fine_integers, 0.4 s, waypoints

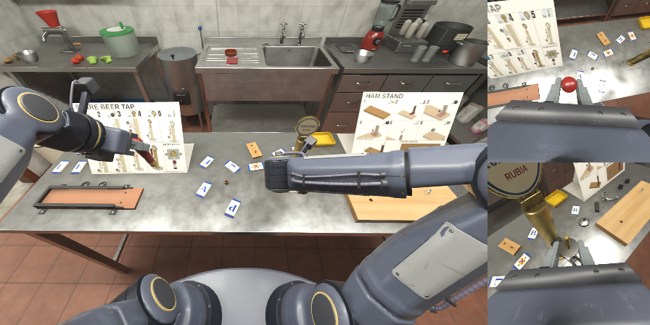R 433 -195 196, 59 -52 -62, -66 -75 0, 34. L 389 267 333, 60 -16 -79, -26 -97 0, 28. Base. Head 0 49. Camera 50 0 658, 66 0 -75, 0 -100 0
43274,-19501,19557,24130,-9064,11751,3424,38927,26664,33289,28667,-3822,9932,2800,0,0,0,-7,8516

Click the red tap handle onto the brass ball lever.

43334,-19551,19603,24617,-8304,11975,2554,38954,26701,33291,28661,-3824,9938,24,13,11,0,-36,8508
